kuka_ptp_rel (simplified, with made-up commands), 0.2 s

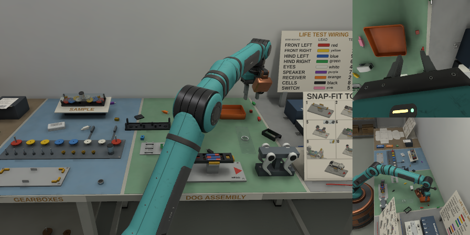R joints 17 38 51 0 91 138, 970 -273 107, -1 1 -100, 42 -91 -1, 47. Camera -208 -238 616, 84 24 -48, 27 -96 0

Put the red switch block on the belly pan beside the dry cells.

PTP_REL {A1 -0.14, A2 3.74, A3 -4.41, A4 0.00, A5 0.62, A6 0.15}
